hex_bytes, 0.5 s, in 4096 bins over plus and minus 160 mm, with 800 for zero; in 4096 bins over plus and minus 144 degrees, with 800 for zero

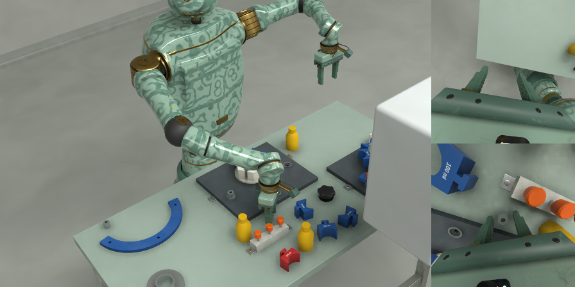R 74 1238 1261, 0 100 0, -33 0 -94, 42. L 350 1095 1860, -1 100 -1, -82 -1 -58, 64. Base. Camera 1244, -5 59 80, 100 8 0

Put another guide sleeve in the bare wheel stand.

8037FD8277FF803805FFF8008008008008008006B7800800800
